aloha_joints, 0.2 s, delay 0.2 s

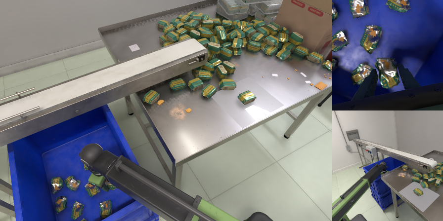R joints -18 236 0 -90 -12, 771 229 434, 0 0 -100, 50 -87 0, 50. Torso joints 190. Camera 361 255 1327, 47 -41 -78, -66 -75 -1
[-0.307, 0.236, -0.001, -1.570, -0.216, 0.46, 0.190]

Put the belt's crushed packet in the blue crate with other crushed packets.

[-0.308, 0.236, -0.001, -1.570, -0.216, 0.44, 0.180]
